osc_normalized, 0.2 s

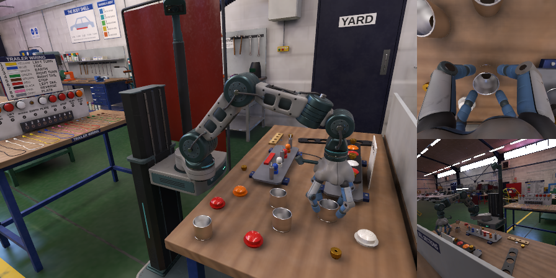R 630 -85 50, 0 0 -100, 71 71 0, 67, tips 0 -43 158, 43 0 158, 0 43 158, -43 0 158. Base. Camera 642 -802 524, -48 80 -35, 87 49 -7

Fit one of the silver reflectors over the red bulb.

[0.000, 0.001, -0.018, 0.000, 0.000, 0.000, 0.26, 0.000, 0.007, -0.006, -0.019, 0.000, -0.006, 0.000, -0.019, -0.006, 0.019, 0.000, -0.006, 0.000, 0.000, 0.000]
